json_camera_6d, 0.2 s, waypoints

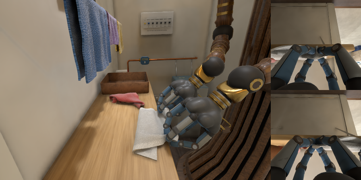R 126 98 635, -67 68 29, -53 -17 -83, 5, tips 0 -13 176, 12 -2 175, -2 12 175, -14 2 176. L 121 163 466, -68 68 27, 51 71 -49, 15, tips 0 19 176, 16 0 174, 0 -16 174, -15 1 174. Base. Camera 1202, -3 -93 -36
{"right": {"position": [0.126, 0.098, 0.635], "rotation": [0.520, 0.710, -0.475, -0.531, -0.167, -0.831], "gripper": 0.005, "thumb": [0.000, -0.013, 0.176], "index": [0.012, -0.002, 0.175], "middle": [-0.002, 0.012, 0.175], "ring": [-0.014, 0.002, 0.176]}, "left": {"position": [0.121, 0.163, 0.466], "rotation": [0.525, 0.191, 0.829, 0.512, 0.707, -0.487], "gripper": 0.015, "thumb": [0.000, 0.019, 0.176], "index": [0.016, 0.000, 0.174], "middle": [0.000, -0.016, 0.174], "ring": [-0.015, 0.001, 0.174]}, "base": [0.000, 0.000, 0.000]}

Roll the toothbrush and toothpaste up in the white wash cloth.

{"right": {"position": [0.124, 0.089, 0.632], "rotation": [0.525, 0.707, -0.475, -0.534, -0.161, -0.830], "gripper": 0.000, "thumb": [0.000, -0.006, 0.172], "index": [0.002, 0.000, 0.169], "middle": [0.000, 0.002, 0.169], "ring": [-0.002, 0.000, 0.169]}, "left": {"position": [0.119, 0.154, 0.461], "rotation": [0.529, 0.185, 0.828, 0.517, 0.704, -0.487], "gripper": 0.000, "thumb": [0.000, 0.013, 0.173], "index": [0.009, 0.000, 0.170], "middle": [0.000, -0.008, 0.170], "ring": [-0.007, 0.000, 0.170]}, "base": [0.000, 0.000, 0.000]}
